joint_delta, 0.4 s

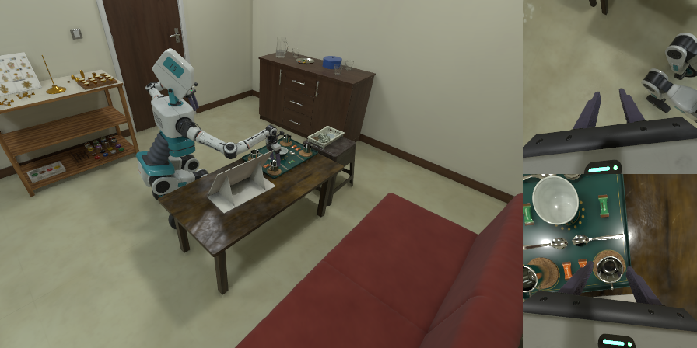R joints 61 58 -42 68 66 -94 5, 546 -519 89, 17 -2 -98, -9 -100 0, 80. L joints 109 90 -82 129 108 -95 -2, 336 329 219, 18 -19 -97, -71 -71 0, 45. Torso joints 25. Base. Camera -517 -1887 1245, 46 66 -59, 83 -56 2

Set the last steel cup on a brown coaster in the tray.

R557552519617547387567540 L499500499501499501500500 T501
